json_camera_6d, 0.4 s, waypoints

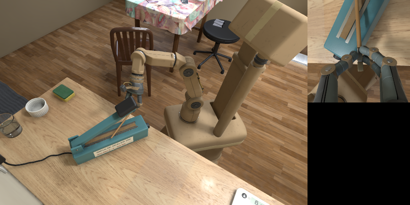R -94 28 846, -17 94 29, -84 -29 46, 2, tips 0 -8 121, 10 8 123, -10 10 123. Camera 790, 5 -63 -77
{"arm": {"position": [-0.094, 0.028, 0.846], "rotation": [-0.522, 0.166, -0.837, -0.837, -0.289, 0.465], "gripper": 0.002, "thumb": [0.000, -0.008, 0.121], "index": [0.010, 0.008, 0.123], "middle": [-0.010, 0.010, 0.123]}}

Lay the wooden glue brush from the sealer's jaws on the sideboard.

{"arm": {"position": [-0.124, 0.015, 0.869], "rotation": [-0.644, 0.024, -0.764, -0.688, -0.456, 0.565], "gripper": 0.000, "thumb": [0.000, -0.002, 0.119], "index": [0.010, 0.004, 0.121], "middle": [-0.010, 0.002, 0.120]}}
